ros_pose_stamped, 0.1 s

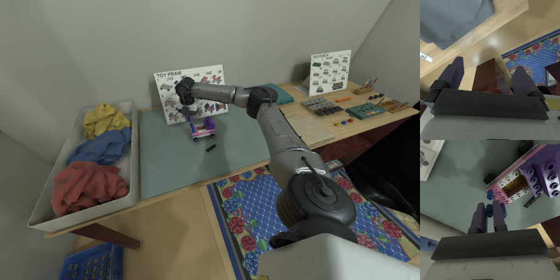R 504 -586 129, 0 0 -100, -99 -16 0, 14. L 366 446 307, 0 0 -100, 0 -100 0, 94. Head -69 47. Camera 189 -74 598, 25 -63 -73, -93 -36 0
right_pose: {position: {x: 0.5044, y: -0.5858, z: 0.1291}, orientation: {x: -0.762, y: 0.647, z: -0.001, w: 0.001}}
right_gripper: {position: 0.0145}
left_pose: {position: {x: 0.3655, y: 0.4457, z: 0.3068}, orientation: {x: 1.000, y: 0.000, z: 0.000, w: 0.000}}
left_gripper: {position: 0.0940}
head: {pan: -1.198, tilt: 0.821}

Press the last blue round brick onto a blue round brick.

right_pose: {position: {x: 0.5029, y: -0.5920, z: 0.1173}, orientation: {x: -0.759, y: 0.651, z: 0.001, w: -0.002}}
right_gripper: {position: 0.0084}
left_pose: {position: {x: 0.3657, y: 0.4459, z: 0.3068}, orientation: {x: 1.000, y: 0.000, z: 0.000, w: 0.000}}
